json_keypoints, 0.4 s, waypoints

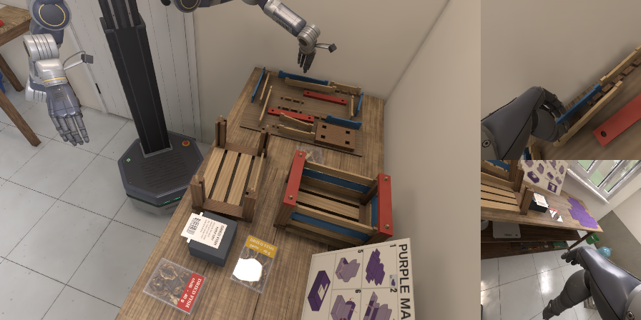R 357 -234 194, 0 0 -100, 100 0 0, 96, tips 15 -12 123, 21 106 124, 4 106 125, -13 107 122, -28 104 102. L 241 723 116, 0 0 -100, 66 -75 0, 14, tips 15 -33 124, 21 -62 125, 4 -62 125, -13 -62 122, -28 -64 109. Base. Camera 1102 -83 826, -54 31 -78, 43 90 6
{"right": {"points": [356.7, -233.9, 313.9, 298.6, -233.8, 194.0, 414.6, -234.0, 193.8], "thumb": [14.9, -12.0, 123.1], "index": [21.1, 105.6, 124.2], "middle": [3.9, 106.3, 125.3], "ring": [-12.5, 106.7, 121.6], "little": [-28.2, 104.4, 102.2]}, "left": {"points": [240.8, 723.0, 236.3, 252.2, 710.2, 116.3, 229.7, 735.7, 116.3], "thumb": [15.4, -33.1, 123.7], "index": [20.9, -61.9, 124.7], "middle": [4.4, -62.3, 124.9], "ring": [-12.6, -62.4, 121.8], "little": [-27.9, -64.3, 109.5]}, "base": [0.0, 0.0, 0.000]}

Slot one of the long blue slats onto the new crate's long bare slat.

{"right": {"points": [357.3, -235.3, 313.3, 299.1, -235.0, 193.4, 415.1, -235.3, 193.3]}, "left": {"points": [209.2, 748.7, 206.3, 215.5, 741.6, 86.3, 202.8, 757.0, 86.4], "thumb": [15.8, -41.0, 121.8], "index": [20.9, -58.3, 124.4], "middle": [4.4, -59.5, 124.5], "ring": [-12.7, -62.6, 121.8], "little": [-27.8, -64.5, 109.5]}}
